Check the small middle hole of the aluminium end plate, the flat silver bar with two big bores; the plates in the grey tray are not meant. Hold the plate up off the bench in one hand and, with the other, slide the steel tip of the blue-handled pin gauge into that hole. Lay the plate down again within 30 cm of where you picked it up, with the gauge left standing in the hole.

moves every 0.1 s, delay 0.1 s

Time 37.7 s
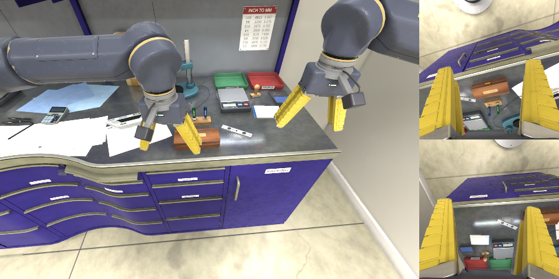C545 R563576339500600500401500510110e642535308 L475589331500600500401500510110e389536326

hold
R500501502500505500500 L501501502501498500500
R499503505500513500494 L501502506501494500492
R497506511500524500500 L502503512502488499500
R496509516500536500490 L503505517504482498486
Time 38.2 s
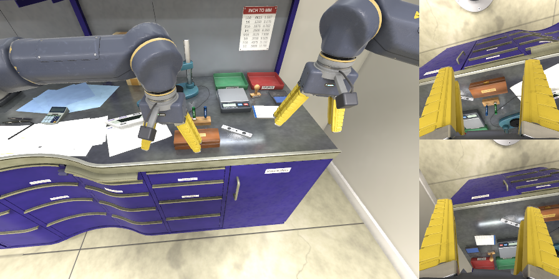C545 R563577340500600500403500523110e641536308 L475589333500600501400500504104e389536326

R495512519500544500500 L505506522505476497500
R494513521500549500490 L506507527506471497490
R494513522500550500500 L506508530507468496500
R494513522501551500495e489520513 L505509531507467494490e504520504
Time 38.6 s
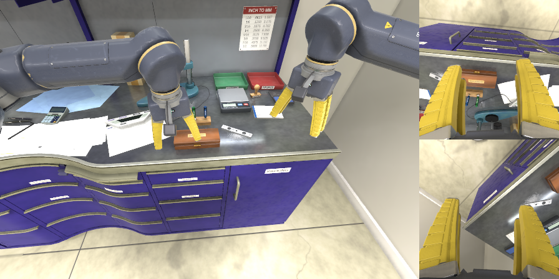C545 R561582348500600499438500578095e638541313 L477592343502600509406505467087e390540327

R495513522501551500500e489522513 L506508531506467493500e504522504
R495513522500551500495e488521512 L506509531506468493490e505521504
R495513522500551500500e487520512 L507509531506468492500
R494513522501551500495e487520512 L506508530506468491490
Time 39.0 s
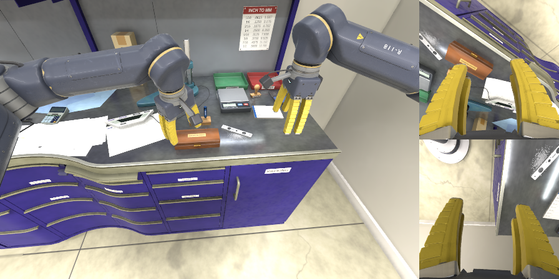C545 R558587358500600499508501600086e633549319 L480596356505598519433517428071e392548329

R494513522501551500500 L506508531506468490500
R494513522501551500495e487512510 L506509531506469489490
R494514522500551500500e488508509 L506510531507469488500
R494515522500551500495e488509509 L506511530506470488492e505517501
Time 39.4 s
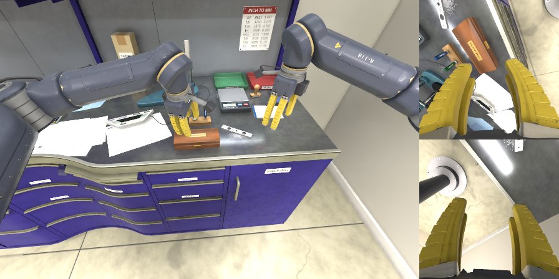C545 R556593367500600500574500567077e627557323 L482599369508595530476531408056e395558330

R495516522501551500500e488509508 L506511530506470487500e504509501
R495518523501551499497e487511508 L506511531507471486497e503504501
R494520523500551499500e486511508 L506512530507472485500e502502501
R493521523500551500497e486513508 L506513531507473484496e502506500
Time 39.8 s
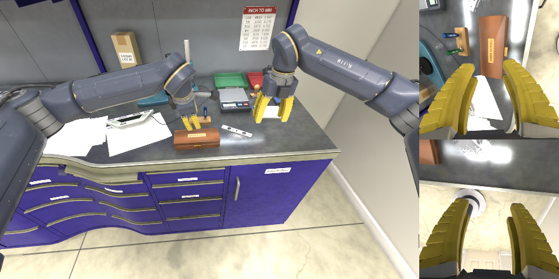C545 R554600377500600499600500498071e622561327 L485604383510590542524539411048e398563331

R494523523501551500500e487512507 L507514530506474483500e503509500
R494525523501551500497e485515507 L506515530507475482497e503508500
R494526523501551500500e485514507 L506516529507476481500e503511500
R494527523501551500497e483516507 L506516529507476480497e504513500
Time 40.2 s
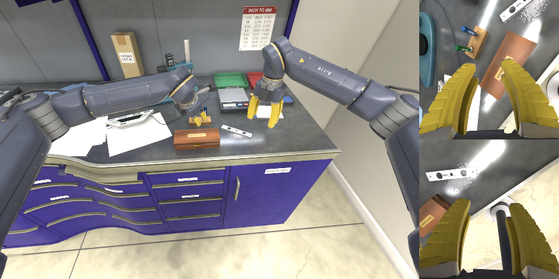C545 R551610387500600499572500430066e615566331 L488611395513583554564534431043e399565332

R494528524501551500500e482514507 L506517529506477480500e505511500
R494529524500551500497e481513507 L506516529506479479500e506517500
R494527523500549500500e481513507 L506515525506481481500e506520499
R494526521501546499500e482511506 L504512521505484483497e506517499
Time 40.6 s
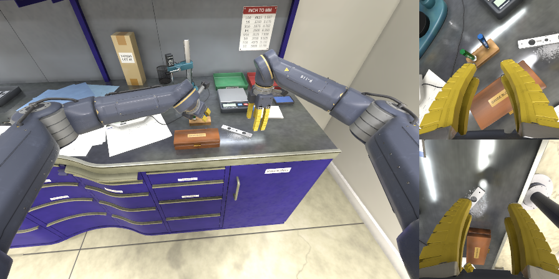C545 R548622397500600499505499400062e607572334 L490618408517574565590515460041e402571332

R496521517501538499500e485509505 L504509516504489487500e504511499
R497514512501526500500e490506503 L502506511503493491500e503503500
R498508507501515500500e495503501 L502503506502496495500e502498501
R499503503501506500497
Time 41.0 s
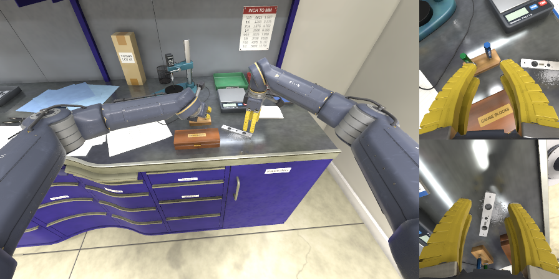C545 R547630404500600499457500410062e601576336 L491621414518567572597501475039e404576332

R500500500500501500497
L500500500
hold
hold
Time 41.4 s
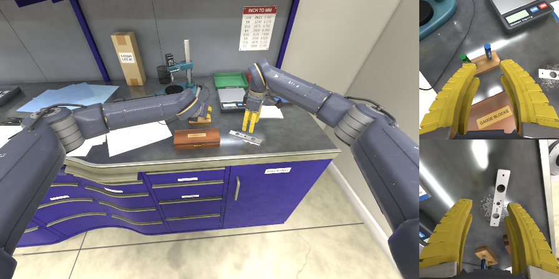C545 R547630404500600500455500411060e600576337 L492621414518567572597500475039e404575332

hold
R503504496500500500496 L501503503500500500497
R508509490500500500487 L502507508500500500493
R514515483 L503513513
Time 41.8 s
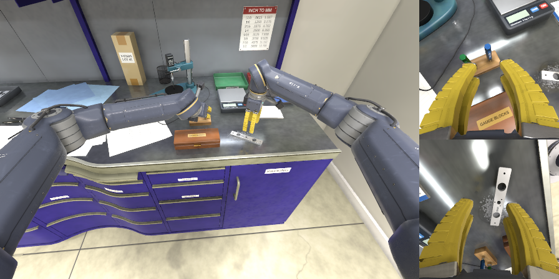C545 R548631403500600500455500411054e601576336 L492622415518567572597500475039e405575332

R518519478501500500490 L503516516500500500491
R517520478 L503514516
R514518482 L503511515
R508515490 L503509514
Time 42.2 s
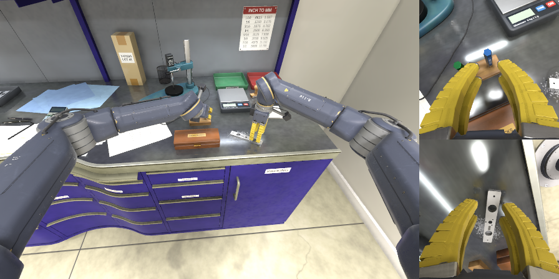C545 R554639394500600501455501411041e610582330 L493628422518567572597500475031e410579333

R504514495 L502508513
R501513498 L503505511
R501512499 L502504508
R500507500 L502502505
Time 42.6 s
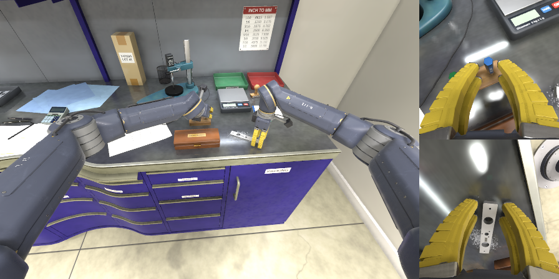C545 R556645392500600500455500411041e613586327 L494631427518567572597500475031e414582333

hold
hold
hold
R500504501500500500490 L499501500500500500468
R500504501500500500490
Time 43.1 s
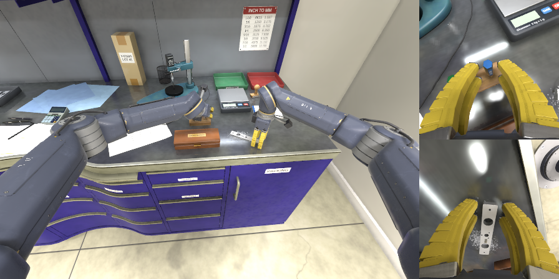C545 R556645392500600500455500411041e613586327 L495631428518567572597500475031e415582334

R500504501500500500490
R500504500500500500490
R500504500500500500490
R500504500500500500490
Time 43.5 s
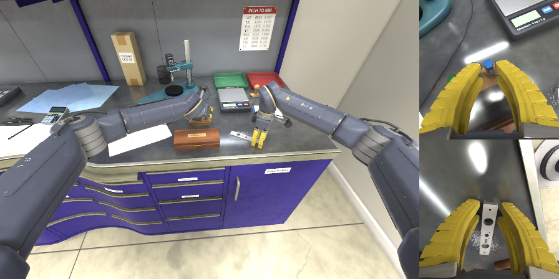C545 R556645392500600500455500411034e613586327 L494631428518567572597500475017e415582333

R500504500500500500490
R500503500500499500474
hold
R500503500500500500500 L500501501
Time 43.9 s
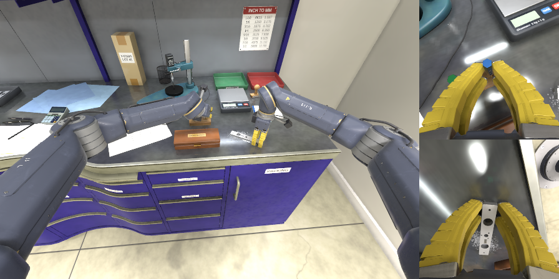C545 R556645392500600500455500411025e613586327 L495631428519567572597500475009e415582334

hold
hold
hold
hold
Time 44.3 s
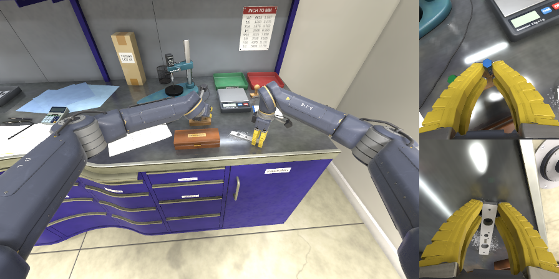C545 R556645392500600500455500411023e613586327 L495631428519567572597500475009e415582334

R500497500 L500494500
R500490501 L500486500
R498483507500498500500 L500477500
R496479514500496500500 L501471500
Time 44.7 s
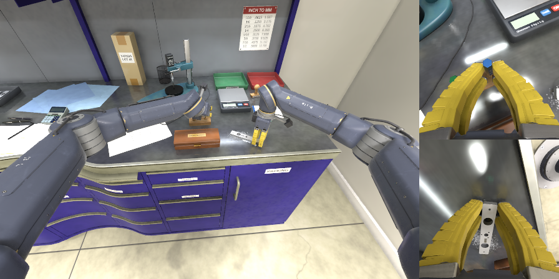C545 R556644392500600500455500411022e613585327 L494629428518567572597500475009e415580334

R493475525500494500500 L503462498499502500500
R491472532500491500500 L506456495499505500500
R491474533500483500500 L513469487497511501500
R492480528501476500500 L520487481496517501500
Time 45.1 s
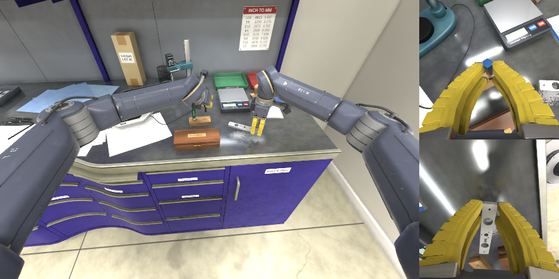C545 R553634402500600499463499407022e606577334 L496613427521567571596500472009e413571335

R495489520501471500500 L524495477497520501500e494493499
R497495513501470500500 L524496476498520500500e494495499
R498499507501476500500 L525497476499521499500
R499500504500484500500 L525498477500521498500
